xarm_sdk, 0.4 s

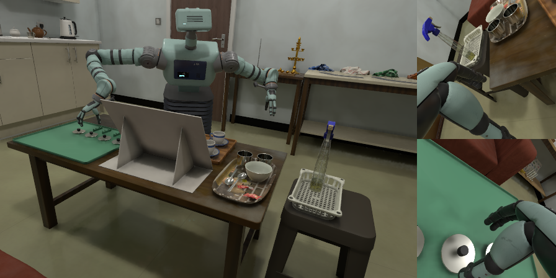R 460 -501 73, 0 0 -100, 51 -86 0, 71, tips 13 -3 105, 18 80 105, 4 81 105. L 450 419 165, 0 0 -100, -100 0 0, 81, tips 13 11 103, 18 -89 104, 3 -89 105. Base. Camera 1735 -55 497, -93 11 -36, 10 99 6
right.set_servo_cartesian([460.0, -500.8, 73.1, 179.9, 0.0, 30.9])
right.set_gripper_position(744)
right.move_thumb(12.6, -2.6, 104.6)
right.move_index(17.6, 80.5, 105.2)
right.move_middle(3.6, 80.6, 105.0)
left.set_servo_cartesian([450.3, 419.1, 165.1, 179.8, 0.1, -90.1])
left.set_gripper_position(850)
left.move_thumb(12.6, 10.7, 103.1)
left.move_index(17.8, -89.3, 104.2)
left.move_middle(3.4, -89.4, 105.4)
base.move(0.0, 0.0, 0.0)

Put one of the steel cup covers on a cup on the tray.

right.set_servo_cartesian([459.2, -500.3, 67.9, 179.9, 0.0, 30.9])
right.set_gripper_position(663)
right.move_thumb(12.6, 2.4, 104.6)
right.move_index(17.6, 74.5, 105.2)
right.move_middle(3.6, 74.6, 105.0)
left.set_servo_cartesian([450.1, 419.3, 165.1, 179.8, 0.2, -90.2])
left.move_thumb(12.5, 10.1, 103.2)
left.move_index(17.7, -88.7, 104.3)
left.move_middle(3.4, -89.5, 105.3)
base.move(0.0, 0.1, 0.0)
